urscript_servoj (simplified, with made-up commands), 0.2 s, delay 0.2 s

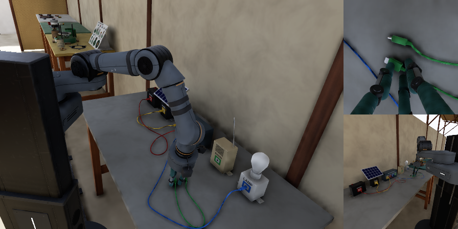R joints 60 56 69 83 4 48 47, 38 -485 22, 26 10 -96, -14 -98 -14, 25. Torso joints 865. Base. Camera -638 -494 690, 87 6 -48, 10 -99 7
servoj([1.0392, 0.9723, 1.1984, 1.4518, 0.0726, 0.8426, 0.8285])
rq_move(205)
set_torso([0.865])
set_base([0.000, 0.000, 0.0000])

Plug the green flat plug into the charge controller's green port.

servoj([1.3066, 0.7548, 1.3575, 1.2206, 0.0694, 1.2216, 0.6094])
rq_move(219)
set_base([0.000, 0.000, 0.0002])
